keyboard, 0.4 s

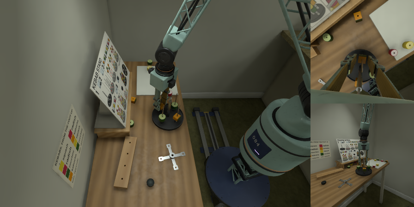R 70 790 661, 0 100 0, 64 0 77, 48. Base. Camera 874, 4 77 64, 100 -5 0

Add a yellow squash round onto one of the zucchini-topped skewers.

> a1 r13
